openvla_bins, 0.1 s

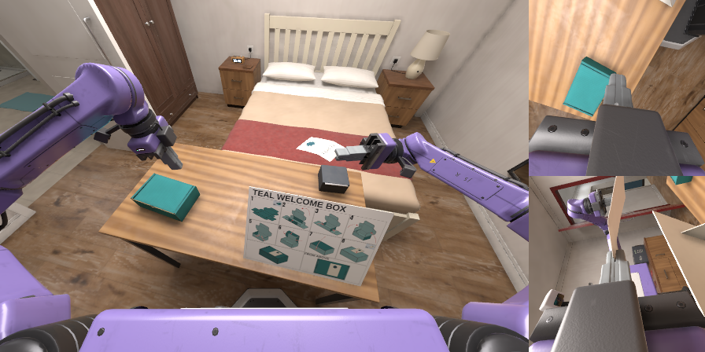R 206 -59 480, -100 7 -5, 0 62 79, 0. L -243 -32 482, 14 58 80, 0 81 -59, 0. Base. Head 0 52. Camera 717, 0 -62 -79

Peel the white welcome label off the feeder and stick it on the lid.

127 128 128 128 128 128 0 128 128 128 128 128 128 0 128 128 140 128 128
